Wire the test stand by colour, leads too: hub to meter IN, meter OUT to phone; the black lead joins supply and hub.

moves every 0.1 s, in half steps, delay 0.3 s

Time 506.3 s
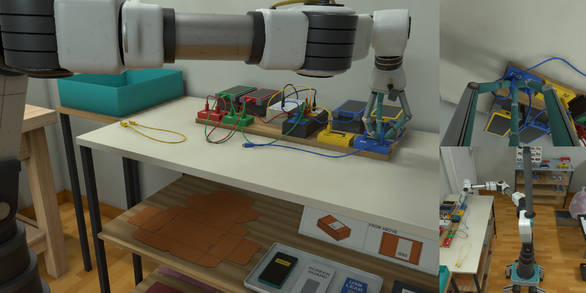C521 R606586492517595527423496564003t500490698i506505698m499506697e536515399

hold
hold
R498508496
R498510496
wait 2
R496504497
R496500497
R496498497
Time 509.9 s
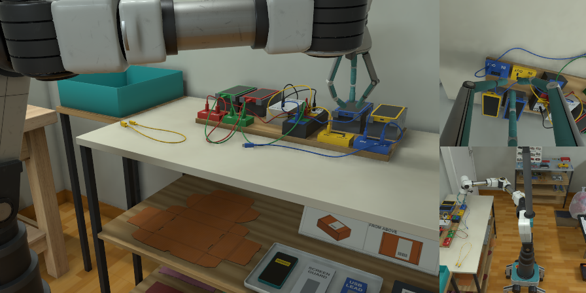C521 R581565497516596523437492578023t500481699i515509699m485509699e536506395

R345496554499538512500t500497501
R347502553499538512500m498501501e484496565
R348506550498536513500e480494569
R348512550497536511500e475494576
R349516552497536511500
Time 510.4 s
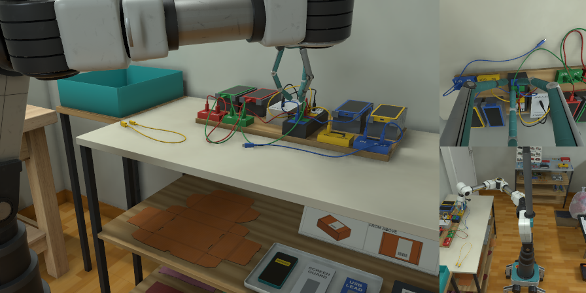C521 R548564510513598518463488592024t500481699i516509699m485509699e534504405

R349520552498536510500
R349520552498536510500
R349520552497536508500e452506593
R349520552497536508500e445506594
R349520552497536508500e438506593
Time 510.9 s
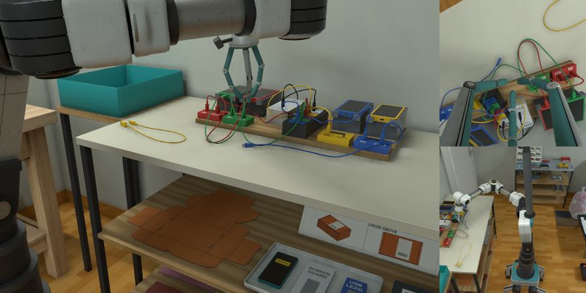C521 R511568523509599513493488599025t500481699i516509699m484510700e527504427

R348522550497536508500e431510592
R351522551497536508500e424512592
R349522552497536508500e415514592
R349522552495536507500e408514587
R349520552495536507500
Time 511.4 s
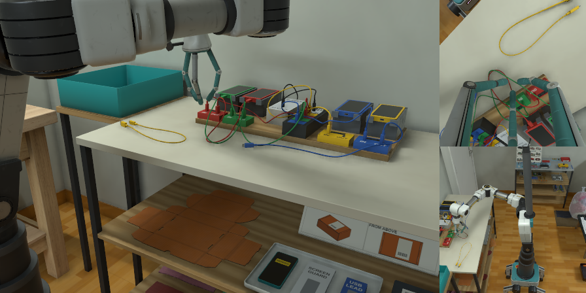C521 R478573535506599508521491597025t500481699i516509699m484510700e513505449

R350520549497536506500
R352520550496536505500
R359524546497534504500
R374528543497532504500e387516552
R408536530497524504500
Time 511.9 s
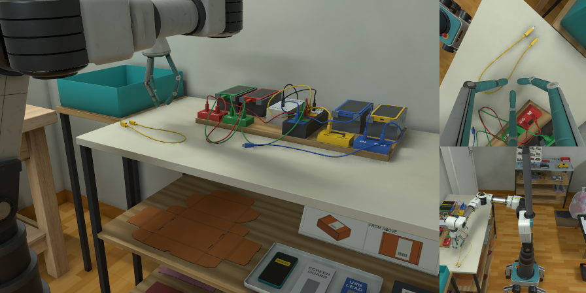C521 R446578547503600503548496588025t500481699i516509699m484510700e490508469

R442538519499518503500
R472528508
hold
R497502499
hold
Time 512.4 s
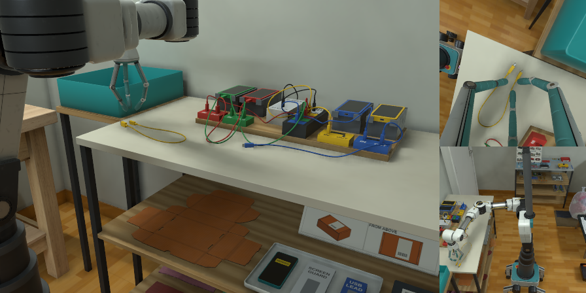C521 R425585555501600500564500577025t500481699i516509699m484510700e473511477

hold
hold
hold
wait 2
R499498498
hold
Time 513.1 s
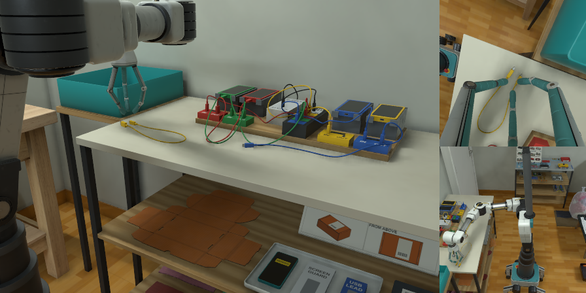C521 R423587555500600500565500576025t500481699i516509699m484510700e472513477

hold
R486522498500508500500
R475544495500514500500
R472558494
R480552497500508500500
R490532498
R495514498
hold
